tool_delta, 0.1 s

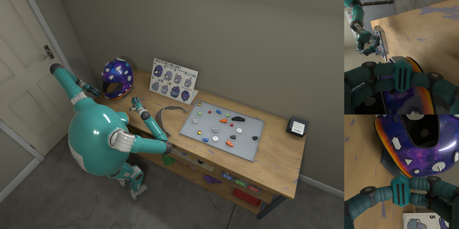R -380 1284 1154, -52 21 83, 19 -92 35, 18, tips 0 -19 129, 12 16 130, -12 16 130. L -697 1306 1265, 85 38 -36, -26 90 35, 18, tips 0 19 129, 12 -17 130, -12 -16 130. Base. Camera 2211, -4 79 62, 100 5 0

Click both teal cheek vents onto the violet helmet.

R524491552488503481485t500512494i500490495m500489495 L470527478516479478485t500488494i500510495m500510496 B500500500
